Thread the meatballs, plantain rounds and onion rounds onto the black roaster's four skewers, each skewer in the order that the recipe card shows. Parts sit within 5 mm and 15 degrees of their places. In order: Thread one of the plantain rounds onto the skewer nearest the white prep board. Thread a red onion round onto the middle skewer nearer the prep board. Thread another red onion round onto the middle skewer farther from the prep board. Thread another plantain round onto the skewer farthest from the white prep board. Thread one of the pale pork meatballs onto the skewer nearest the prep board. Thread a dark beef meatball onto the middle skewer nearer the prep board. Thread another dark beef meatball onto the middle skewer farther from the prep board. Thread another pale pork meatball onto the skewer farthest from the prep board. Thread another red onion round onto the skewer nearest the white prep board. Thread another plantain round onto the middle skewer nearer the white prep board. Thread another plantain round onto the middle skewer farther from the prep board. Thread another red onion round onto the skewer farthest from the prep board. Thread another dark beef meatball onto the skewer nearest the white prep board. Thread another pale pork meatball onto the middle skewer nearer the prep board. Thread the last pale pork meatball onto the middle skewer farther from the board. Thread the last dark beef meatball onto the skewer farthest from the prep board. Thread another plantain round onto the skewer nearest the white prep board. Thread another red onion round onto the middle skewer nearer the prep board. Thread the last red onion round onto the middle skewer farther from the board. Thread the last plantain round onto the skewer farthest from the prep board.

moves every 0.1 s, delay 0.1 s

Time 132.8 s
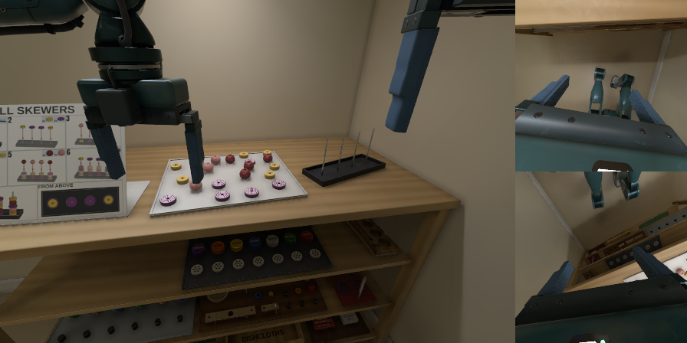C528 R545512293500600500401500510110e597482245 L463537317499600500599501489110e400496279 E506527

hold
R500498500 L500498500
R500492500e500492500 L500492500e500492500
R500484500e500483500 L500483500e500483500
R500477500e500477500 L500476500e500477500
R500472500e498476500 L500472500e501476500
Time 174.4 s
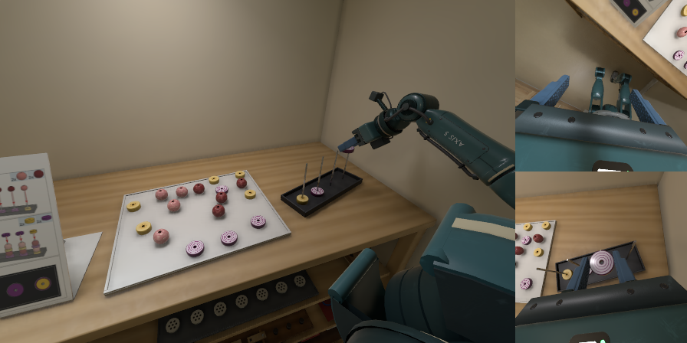C532 R570569404463571560585500553042e608553301 L408535262500600499576501565110e393494190 E459531

R491504513
R496505506
R499507502
R500510500
R500514500
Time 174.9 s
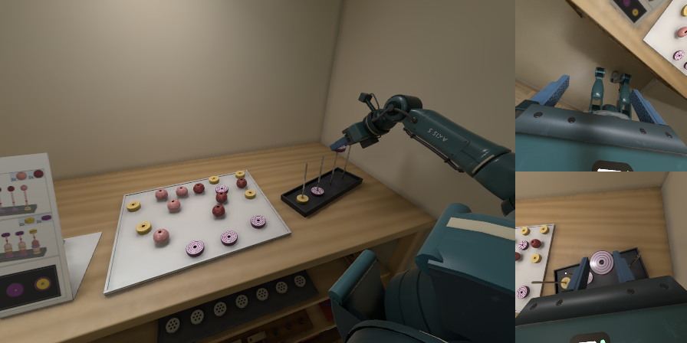C532 R566572409463571560585500553042e606551306 L408535262500600499576501565110e393494190 E459531

R500518500
R500524500e501505497
R500530499e501507497
R500534499
R500537499
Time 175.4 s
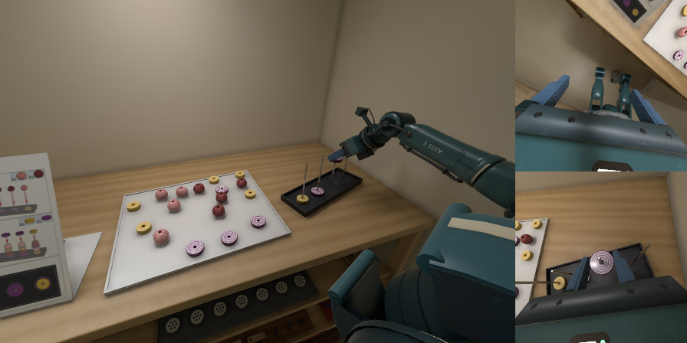C532 R566583409463571560585500553042e607552304 L408535262500600499576501565110e393494190 E459531

R501539500
R501537500500500501500
R500531500
R500524499
R500517500e498503503
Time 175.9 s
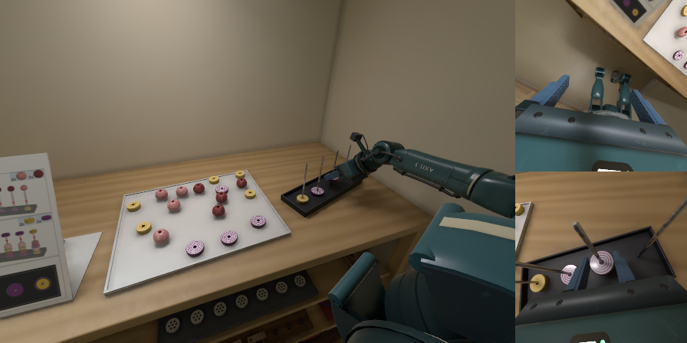C532 R566602409462571560585500553042e607552305 L408535262500600499576501565110e393494190 E459531

R500512500
R500507500
R500504500500500500511
hold
hold
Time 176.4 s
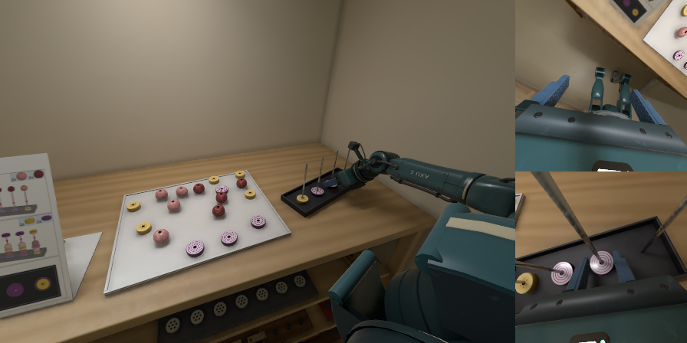C532 R566608409462570560585500553043e606553305 L408535262500600499576501565110e393494190 E459531

hold
hold
hold
R502495496
R503488490
R502478482
